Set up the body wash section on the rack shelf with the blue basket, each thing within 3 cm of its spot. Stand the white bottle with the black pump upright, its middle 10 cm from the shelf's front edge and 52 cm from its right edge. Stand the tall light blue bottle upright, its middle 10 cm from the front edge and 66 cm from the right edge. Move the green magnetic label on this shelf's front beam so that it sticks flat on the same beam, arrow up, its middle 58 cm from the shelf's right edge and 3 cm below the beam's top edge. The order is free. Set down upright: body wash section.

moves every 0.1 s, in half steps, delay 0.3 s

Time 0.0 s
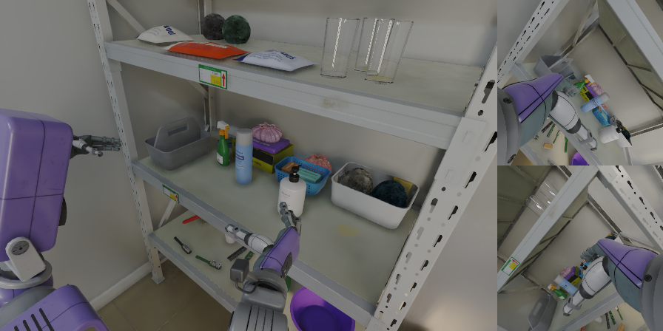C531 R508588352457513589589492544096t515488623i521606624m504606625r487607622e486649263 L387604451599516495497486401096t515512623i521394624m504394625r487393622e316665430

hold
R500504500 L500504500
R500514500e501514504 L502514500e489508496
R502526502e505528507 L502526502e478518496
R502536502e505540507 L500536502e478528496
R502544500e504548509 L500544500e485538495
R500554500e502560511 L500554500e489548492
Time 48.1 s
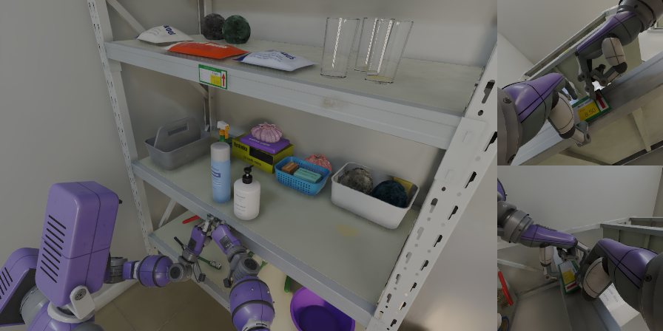C531 R482680436499542591429436529000t521544580i517548624m506544575r490540566e507668314 L476681446566486574508599511035t515487609i515419610m506455562r489457556e374728428

Lm500500505r500501505
Lr500501504
Lt499500500m500499502
hold
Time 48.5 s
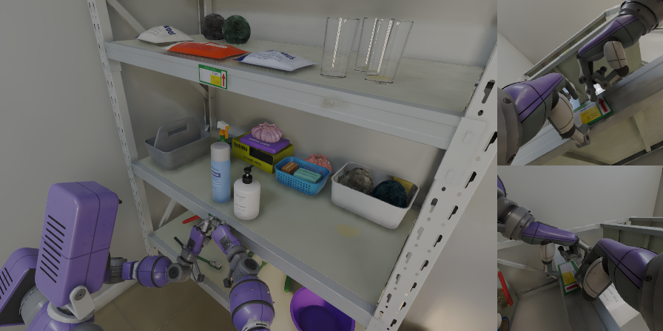C531 R482680436499542591429436529000t521544580i517548624m506544575r490540566e507668314 L475680445566487574507599511038t515490614i515417613m506457571r490459563e373729428

hold
L503498505t499500500
L502498502t500499500
hold
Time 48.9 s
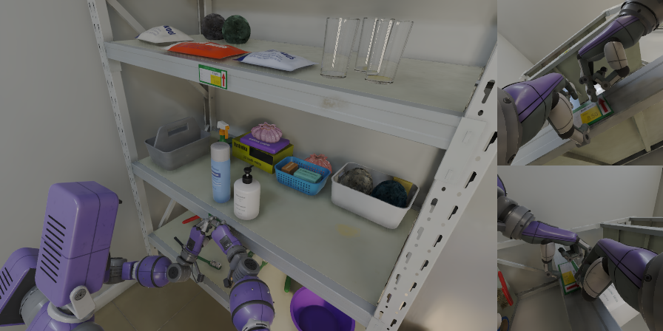C531 R482680436499542591429436529000t521544580i517548624m506544575r490540566e507668314 L475680445566487574507599511038t514490613i515417613m506456574r490460566e373729428

L500500500
Lt500499500
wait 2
L500502500t501500499
L500504500
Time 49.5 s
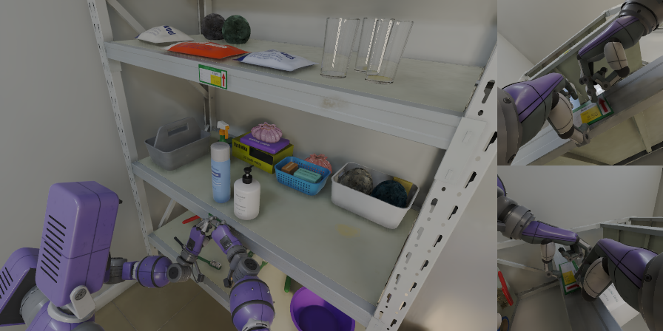C531 R482680436499542591429436529000t521544580i517548624m506544575r490540566e507668314 L475680445566486574508599511037t514489613i515417613m506456574r490460566e373729428

L500506500
L498504500
hold
L500500500
hold
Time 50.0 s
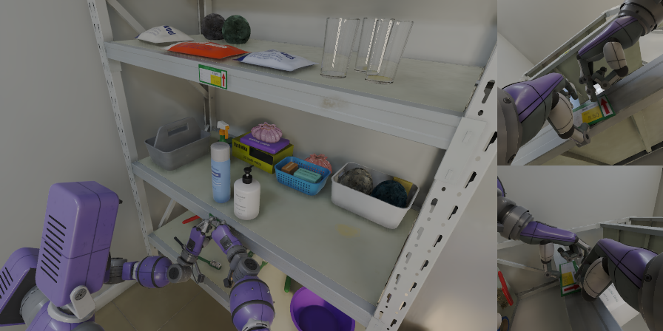C531 R482680436499542591429436529000t521544580i517548624m506544575r490540566e507668314 L475681445566486574508599512037t515489612i515417613m506456574r490460566e373729428

hold
R503502505 L500500500
R505504507
R507504508
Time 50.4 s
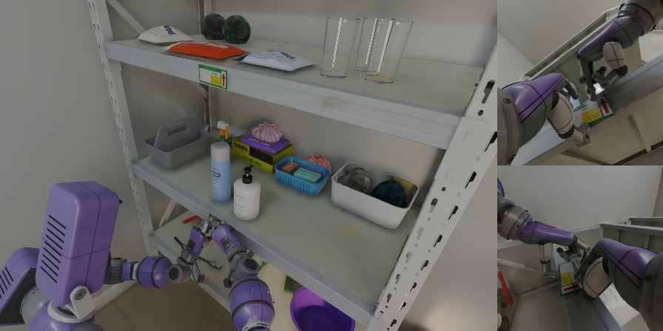C531 R482680436499542591429436529000t521544580i517548624m506544575r490540566e507668314 L475681445566486574508599512037t515489612i515417613m506456574r490460566e373729428

R507502508
hold
hold
R504498503
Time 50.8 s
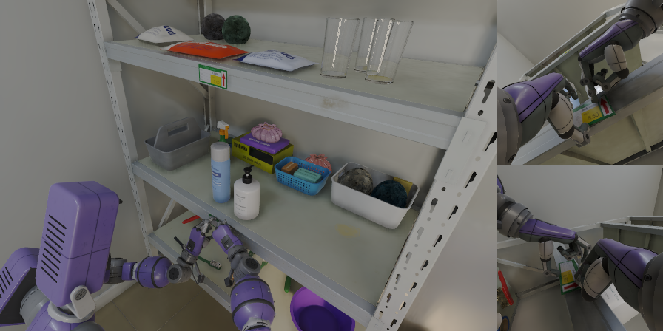C531 R483680438499542591429436529000t521544580i517548624m506544575r490540566e507668315 L475681445566486574508599512037t515489612i515417613m506456574r490460566e373729428

R504496503
R504492503
R504492503
R504494503
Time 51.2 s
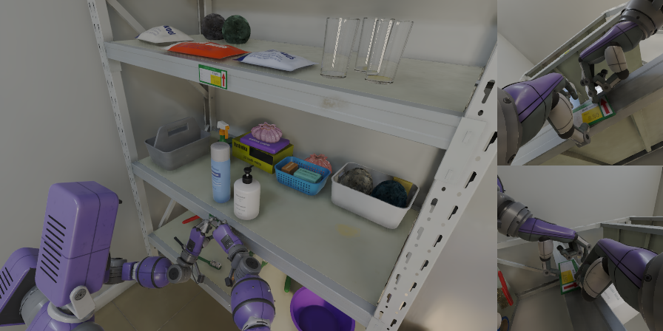C531 R483680438499542591429436529000t521544580i517547624m506544575r490540566e507668315 L475681445566486574508599512037t515489612i515417613m506456574r490460566e373729428

hold
hold
hold
R504496503 Lt500497500i500503500
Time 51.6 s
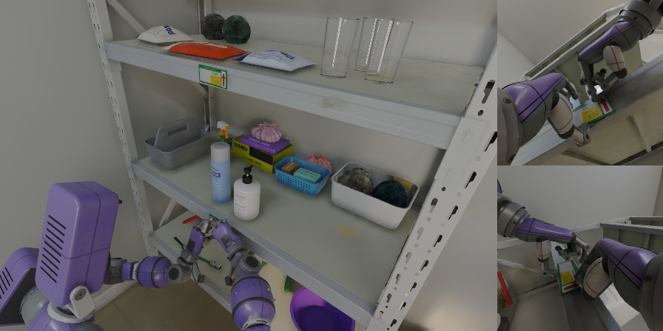C531 R483679438499542591429436529000t521544580i518546624m506544575r490540566e507667315 L475681445566486574508599512037t515489612i515417613m506456574r490460566e373729428

R504494503i500503501 L500500498498500502500t500491499i501509499m500500498r500500499
R505492503 L502500498492498507500t500497500i500503500m500501500r500500501e502500500
R504492503 L504500499487496512500t500492499i501507498m500500498r500500498
Ri499502501 L506500501487494512500t501488497i502512496m500500497r500500497
R504498503 L508502502490494510500t501486496i502513495m500500497
Ri499503501 L507500504492498507500t500508499i499492499m500500503r500500502
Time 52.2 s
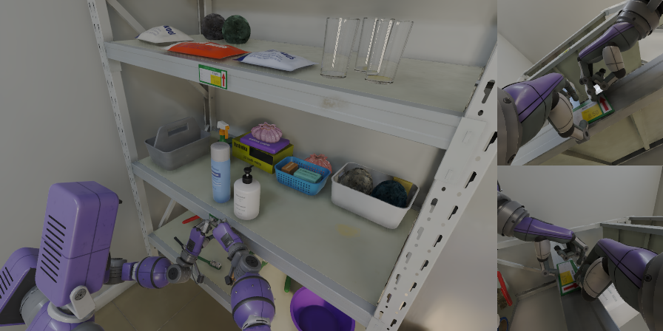C531 R483678438499542591429436529000t521544580i518547624m506544575r490540566e506667315 L476681445565491575505600508029t515484612i516423613m506457573r490460566e374729427

Ri499504501 L507500508t500512498i499488499
L506500509t499513501i498487502m500500503r500500503
Li499495501
Ri499505501 L502500502
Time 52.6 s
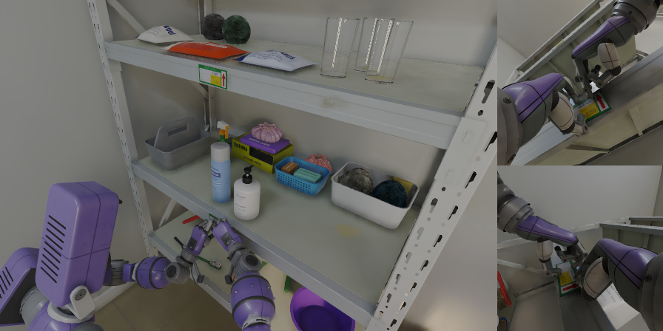C531 R483677438499542591429436528000t521544580i517547624m506544575r490540566e506666315 L477682445563500577499600501014t516474609i517432609m506457571r490460563e375730426

Lt500501500
hold
Ri499506502
hold
R502500500
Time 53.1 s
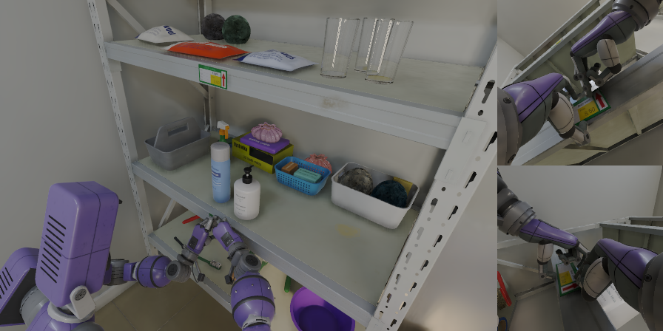C531 R483677438499542591429436529000t521544580i517547624m506544575r490540566e506666315 L477682447564500577498600501033t515486609i515420610m506456574r490460566e376729427

R500500498i499504501
R498500498
R496500497i499502500
R496502497i500497499
Ri501496499
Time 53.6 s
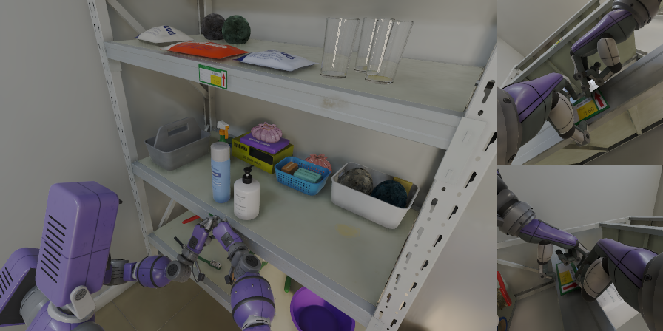C531 R483677437499542591429436529000t521544580i517552626m506544575r490540566e507666315 L478682447564500577498600501033t515486609i515420610m506456574r490460566e376729427

Ri500497500
Ri500498499
hold
L502502500
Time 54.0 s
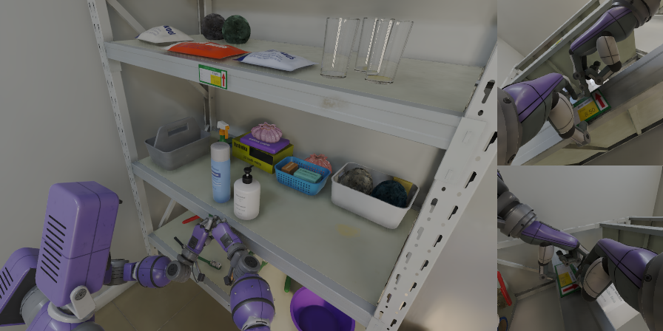C531 R483678437499542591429436529000t521544580i517549625m506544575r490540566e507667314 L478682447564500577498600501033t515487609i515420610m506457574r490460566e376729427

L502504500498500498500
Ri500502501
hold
hold
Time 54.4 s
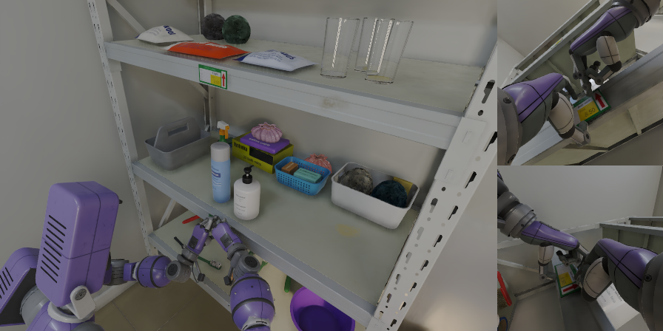C531 R483678437499542591429436529000t521544580i518545624m506544575r490540566e507667314 L478682447564500577498600501033t515486609i515420610m506457574r490460566e376730426

hold
Lt501501501
hold
hold
